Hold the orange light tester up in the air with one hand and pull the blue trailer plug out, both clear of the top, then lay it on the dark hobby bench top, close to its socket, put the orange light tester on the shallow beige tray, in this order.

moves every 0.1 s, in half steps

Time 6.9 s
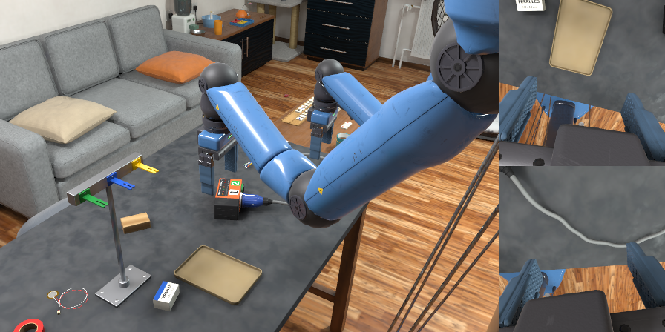C532 R554670550500600500543500590094e595626483 L485646470500600500543500590094e530612408

hold
B502498498
B506494491
L500500502 B512489483
B519484476
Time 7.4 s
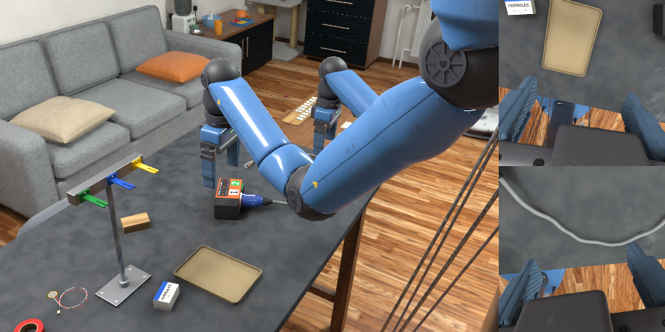C532 R558669555500600501547500588094e596626486 L486645477500600501546499589094e529612414

B524480469
B527476463
B529473460
B530472459
B530473459
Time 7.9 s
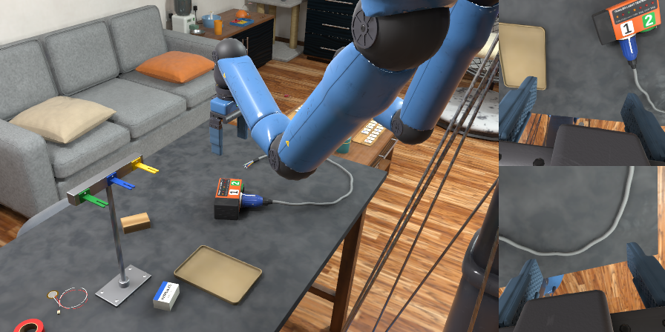C532 R573670581500600500559500581094e600626506 L490646515500600500559500581094e523612443

B529474460
B526476464
B522480469
B518484475
B513489483
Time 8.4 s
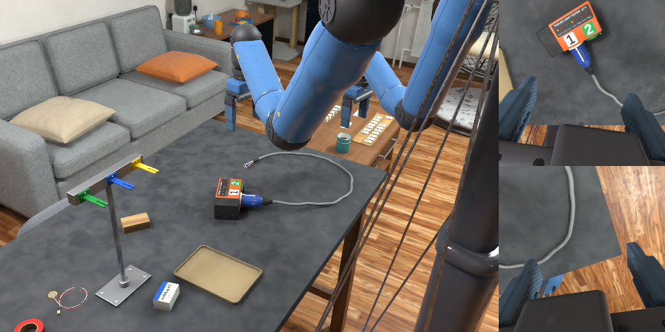C532 R588670600500600500569500573094e607626522 L498646545500600500568500573094e522612470

B506495491
hold
hold
hold
hold
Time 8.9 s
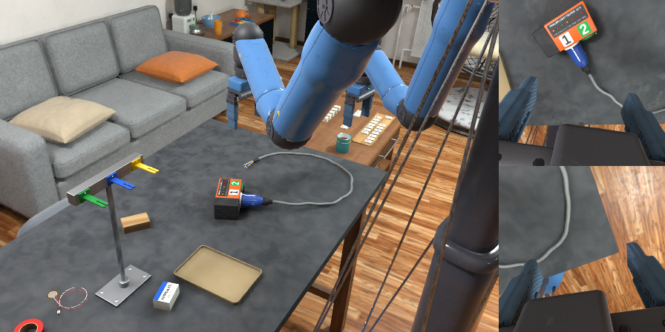C532 R589669599500600500569500572094e608626524 L499645545500600500569500572094e523612473

R501502504
hold
hold
hold
hold
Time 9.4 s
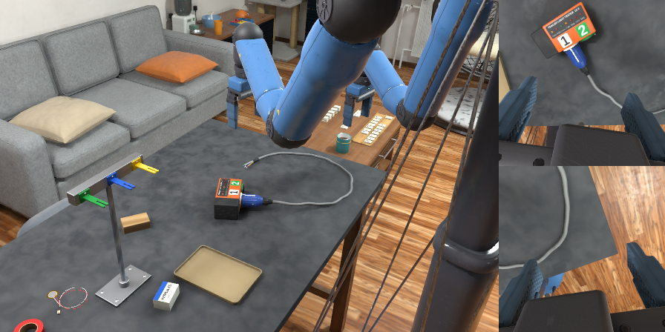C532 R589670600500600500569500572094e608626524 L499646546500600500569500572094e523612473

R488498490498496502481 L497508494500504500500
R472500483496494503500 L495520493500510500500
R454500472493490505500 L492532489500516500500
R440498462491484508500 L489538486500522500500
R428498452490480510500 L487542482500524500500
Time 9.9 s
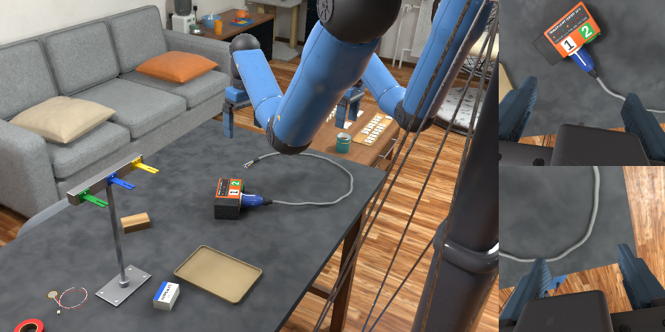C532 R578670593496600494561507579075e606626522 L497653543500600500579500562094e523614470

R421498445488480510500 L486546480500524500500
R417496444488480510500 L486548480500526500500
R417496444488480512500 L488548480500526500500
R417498444486478513500 L487548482500526500500
R417500446486478513500 L487548482502526500500
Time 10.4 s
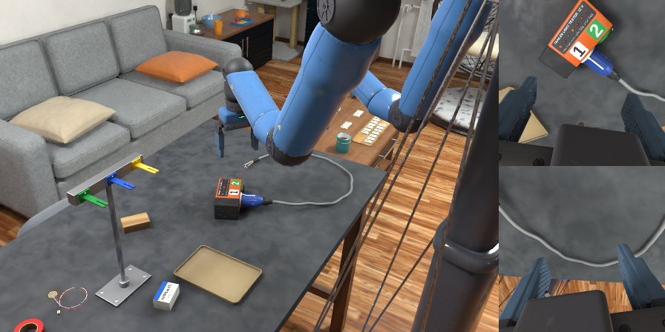C532 R554669577488597480542523588075e602626521 L493667537500600500592500540094e522617464

R417498446486480513500 L487548482502526500500
R417496444488480510500 L487548482500526502500
R419496444488478510500 L486548480500526502500
R419496446486480513500 L488548480500526500500
R417496446486480513500 L489546482500526500500
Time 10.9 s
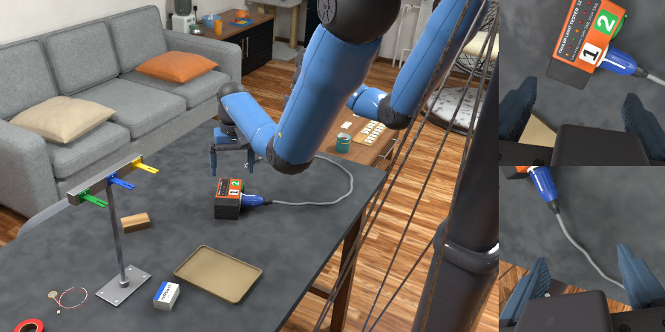C532 R531669561484593466521537590075e595625522 L490681532500600500599500515094e522620460

R419496448488480512500 L487548482500526500500
R428496452490482510500 L487544482500524500500
R438496460489484508500 L489538484500520500500
R454496470493488507500 L494528489500516502500
R472498481495494505500 L495518493500510502500
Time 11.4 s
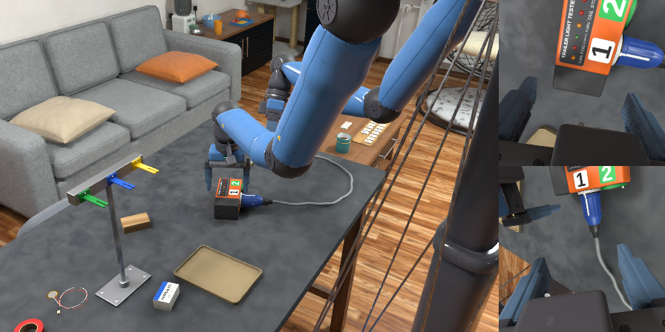C532 R515668550483588455504546589075e586621525 L487692528500600500600500495094e522621457

R488498492 L497508496500504500500
R497498496500498502500
R500500500
L502500500
hold
hold
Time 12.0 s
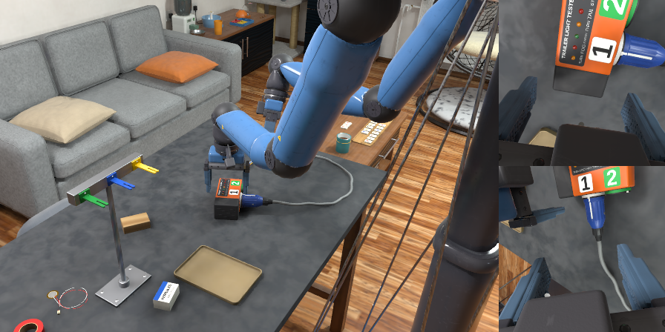C532 R514668550482587455503546589075e585621525 L487692528500600500600500495094e522621457

L500514500500502500500
L498530502
L499546504
L499558504
L500560502
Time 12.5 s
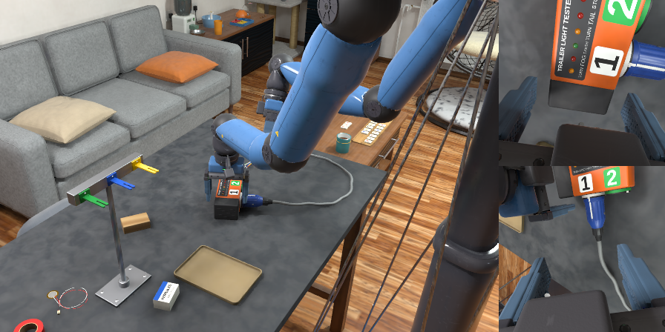C532 R514668550482587455503546589075e585621525 L486703529500600500600500494094e520619461

L500552500
L500542500
L500530500
L500514500
hold
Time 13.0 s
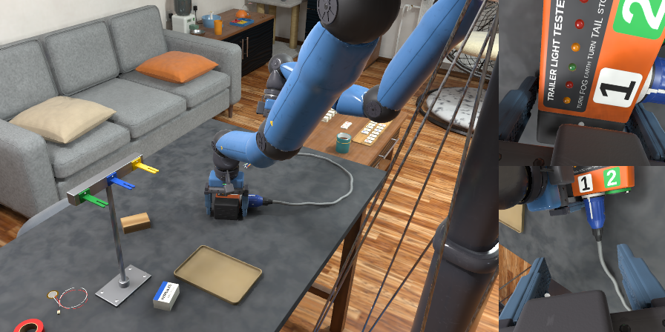C532 R514668550482587455503546589075e585621525 L486713529500600500600500494094e517615466

hold
L500500498500500500460
L500500500500500500460
L500500500500500500460
L500500500500500500460
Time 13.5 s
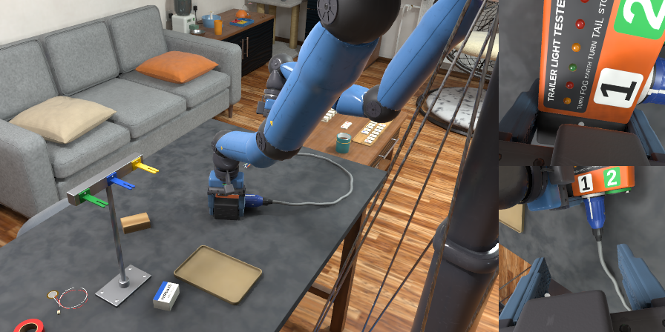C532 R514668550482587455503546589075e585621525 L486713529500600500600500494075e517615466

L500500500500500500460
L500500500500500500490
L500500500500500500490
L500500500500500500490
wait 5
R496500499498500498495 L500488500
R489500498495498497500 L500474500
R482500499495496497500 L498454502504500499500
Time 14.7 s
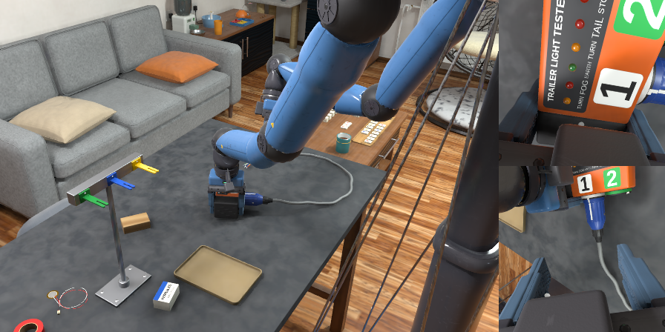C532 R512668550484587453503548588075e583620526 L486711529500600499600500494074e518616465

R478502500495496495500 L498438502506500501500
R473502499493496493500 L491426508511500502500
R471502497493496493500 L486424513516500501500
R473502499493496493500 L481432518520500500500
R478502500495496495500 L477446520523500502500
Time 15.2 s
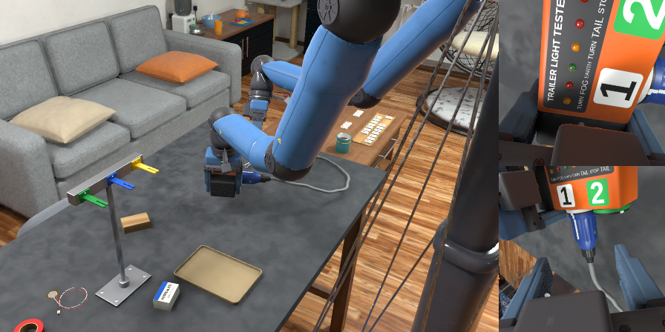C532 R505669549491584446502554584070e573614532 L483692531498599511600503494074e522621455

R484500501497498496500 L479462518520500500500
R490500500498498498500 L486474513514498501500
L493486507508498501500
R502498498500500500500 L500494502504500499500
hold
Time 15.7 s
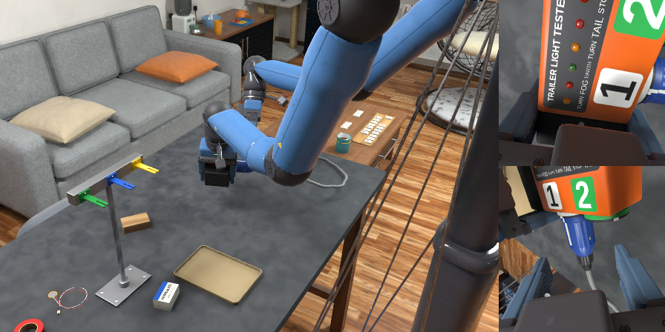C532 R502669550494583445502556583070e569611534 L480687534497598522600505495074e522622453

hold
R497508492500500500490 L500496498504500497500
R492520487
R488530480
R487536474
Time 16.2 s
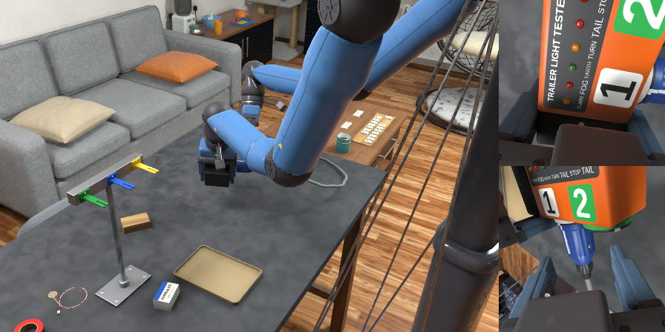C532 R501673547494583444502556583060e568610533 L479687534497597523600504495074e522622452

R491538473500500502500
R495536474
R498528480
R498518486
R499510492
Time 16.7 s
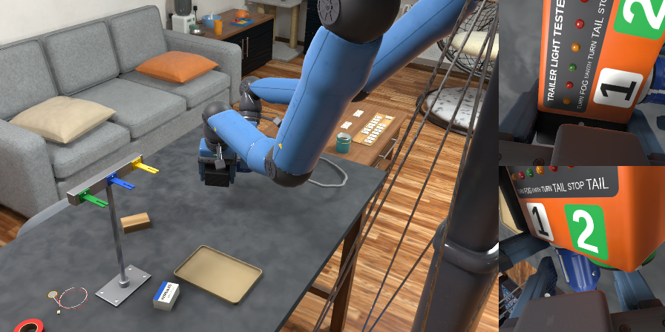C532 R499682541493583444502556583060e567610532 L480686534497597523600504495074e522622452

hold
hold
R502498500500500500460
R502498500500500500460
R502500498500500500460
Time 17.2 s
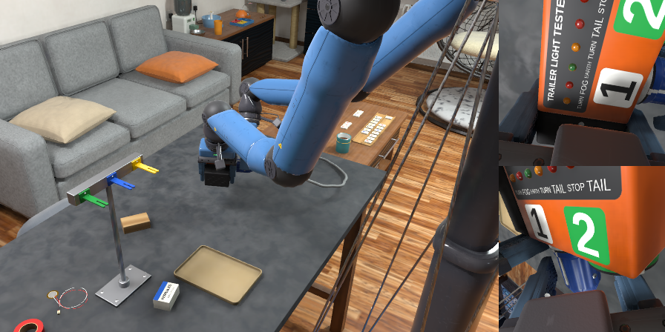C532 R499683541493583444502556583060e567610531 L480687534497597523600504495074e522622452

hold
R500498498500500500460
R500498500500500500460
hold
hold
L502496500
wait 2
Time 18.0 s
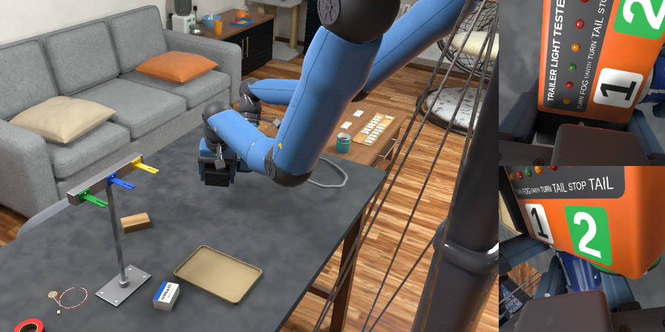C532 R499683540494583444502556583037e567610531 L479686534497597523600504495074e522622452

hold
R508498499500502498500
R516498497500504498500
R522498496500504498500
R526498497499504496500
R530498497
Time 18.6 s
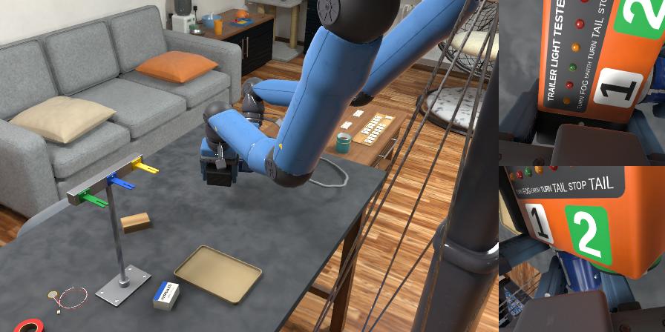C532 R501682540493583445505556583037e570613530 L481686535499597523600503492074e522623452

R532500496499502494500
R536502496
R538502497
R534504498
hold
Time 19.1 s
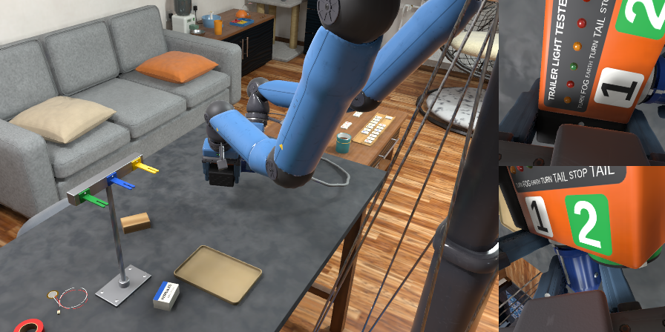C532 R504682540491583445507555583037e574615528 L483686535501597523600502490075e522623452

hold
hold
R506500501500500498500
R502498500
R506498499
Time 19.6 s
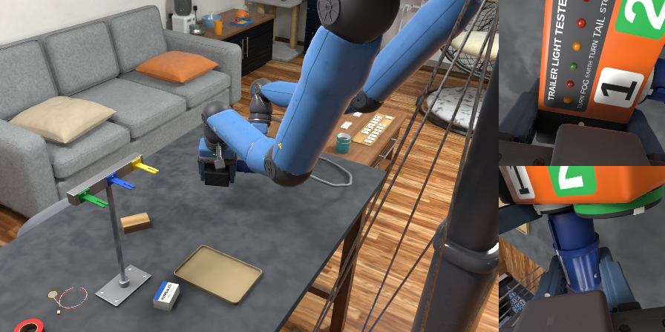C532 R507683540494583444507556582037e575616528 L479686534498597523600504495074e521622452

R518500499500496502500
R530508495505494505500
R528520485515490505500
R520530474525488502500
R508534468531488501500
